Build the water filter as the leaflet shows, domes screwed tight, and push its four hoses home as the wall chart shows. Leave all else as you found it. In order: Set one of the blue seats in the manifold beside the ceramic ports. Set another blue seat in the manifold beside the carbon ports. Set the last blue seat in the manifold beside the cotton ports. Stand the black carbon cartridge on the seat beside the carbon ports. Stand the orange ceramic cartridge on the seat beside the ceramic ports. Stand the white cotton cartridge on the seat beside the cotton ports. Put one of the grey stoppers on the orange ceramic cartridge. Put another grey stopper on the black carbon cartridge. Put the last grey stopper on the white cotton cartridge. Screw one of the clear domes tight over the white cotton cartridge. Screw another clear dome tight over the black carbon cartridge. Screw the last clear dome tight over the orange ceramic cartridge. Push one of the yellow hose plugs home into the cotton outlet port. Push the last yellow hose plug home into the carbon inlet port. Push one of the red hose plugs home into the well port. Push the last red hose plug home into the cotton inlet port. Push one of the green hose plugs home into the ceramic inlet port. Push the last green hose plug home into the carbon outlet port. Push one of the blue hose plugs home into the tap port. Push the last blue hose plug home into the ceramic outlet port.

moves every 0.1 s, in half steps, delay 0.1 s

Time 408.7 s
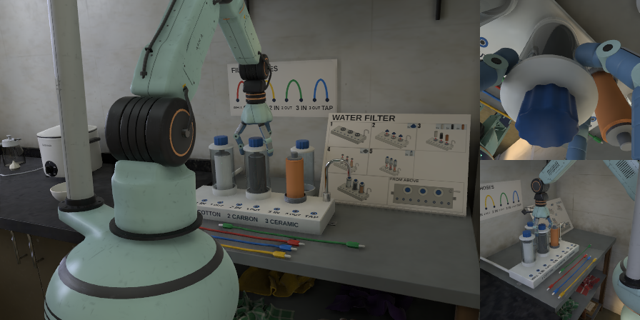C516 R511583552500600502597501476067t500452646i535503644m483538644e485470484

Ri479505496m504470495
hold
Rt500519497i484502497m504476497
Rt500507499i494501499m503494499
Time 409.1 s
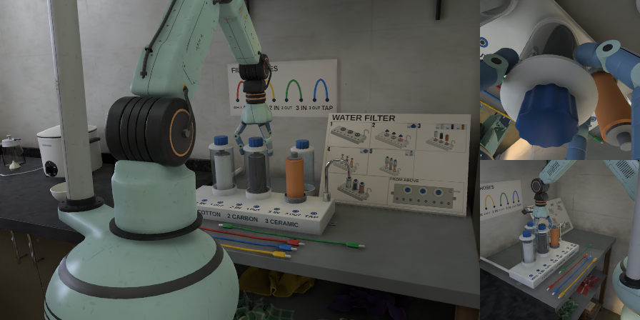C516 R511583552500600502597501476067t500452646i535503644m483538644e485470484

Rt500499500i501501500m499500500
Rt500497500i502502500m497502500
Rt500496500i503504500m495503499
Rt500492500i514512501m478504500
